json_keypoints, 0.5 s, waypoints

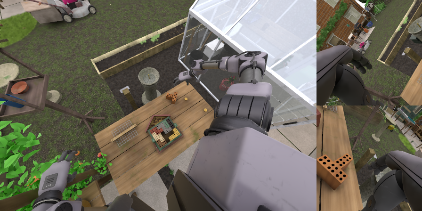R 270 -601 148, 0 0 -100, 91 42 0, 96, tips 15 -11 123, 26 105 124, 5 105 126, -11 40 66, -27 37 60. L 480 200 422, 34 -2 -94, -63 74 -24, 72, tips 15 -4 124, 24 -90 126, 5 -90 125, -11 -40 66, -27 -38 59. Base. Head -60 69. Camera 188 -49 954, 18 -31 -93, -87 -50 0
{"right": {"points": [269.5, -601.1, 268.1, 217.2, -624.9, 147.8, 322.8, -576.8, 148.3], "thumb": [15.0, -11.4, 123.0], "index": [25.9, 105.4, 124.3], "middle": [5.0, 104.9, 125.6], "ring": [-11.3, 39.9, 66.3], "little": [-26.9, 37.1, 60.0]}, "left": {"points": [438.7, 202.5, 534.8, 450.9, 234.4, 410.9, 508.4, 166.5, 433.1], "thumb": [15.1, -3.5, 124.4], "index": [24.4, -90.2, 125.5], "middle": [5.0, -90.3, 125.4], "ring": [-11.3, -40.2, 65.7], "little": [-27.1, -37.7, 59.1]}, "base": [0.0, 0.0, 0.000], "head": [-1.050, 1.200]}

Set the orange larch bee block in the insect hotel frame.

{"right": {"points": [267.8, -582.4, 267.8, 233.7, -614.4, 147.8, 312.6, -564.4, 148.4], "thumb": [14.9, 5.4, 124.5], "index": [24.5, 89.6, 125.5], "middle": [5.0, 93.7, 125.3], "ring": [-11.2, 39.5, 66.3], "little": [-26.8, 37.1, 59.9]}, "left": {"points": [438.7, 202.5, 534.8, 450.9, 234.4, 411.0, 508.4, 166.6, 433.1], "thumb": [15.0, -3.8, 124.4], "index": [24.0, -90.0, 125.5], "middle": [5.0, -90.1, 125.4], "ring": [-11.4, -40.2, 65.8], "little": [-27.4, -38.1, 59.0]}, "base": [0.0, 0.1, 0.000]}
